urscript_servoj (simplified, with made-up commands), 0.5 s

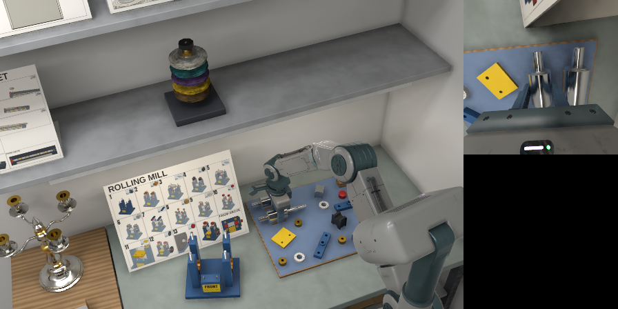R joints 3 54 19 83 -22 46 -65, 648 101 33, 0 0 -100, 100 -2 0, 41. Torso joints 579. Base. Camera -442 552 1417, 71 -20 -68, -33 -94 -6
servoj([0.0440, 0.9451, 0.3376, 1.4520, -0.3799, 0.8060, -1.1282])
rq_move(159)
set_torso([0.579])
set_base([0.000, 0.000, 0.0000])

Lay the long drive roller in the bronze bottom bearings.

servoj([0.0461, 0.8763, 0.3553, 1.4620, -0.3567, 0.8673, -1.1237])
rq_move(252)
set_base([0.000, 0.000, 0.0002])
